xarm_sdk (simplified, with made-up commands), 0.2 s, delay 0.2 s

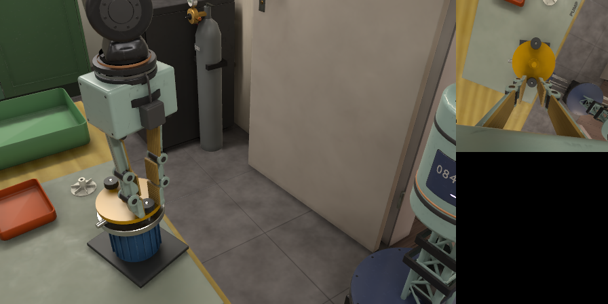R 856 -170 179, 0 0 -100, -96 -26 0, 32. Camera 1039 391 671, -44 -70 -57, -84 54 0
arm.set_servo_cartesian([856.4, -170.2, 179.3, 180.0, 0.3, -74.8])
arm.set_gripper_position(156)

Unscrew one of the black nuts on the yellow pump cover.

arm.set_servo_cartesian([856.3, -170.3, 179.2, 179.7, 0.0, -113.9])
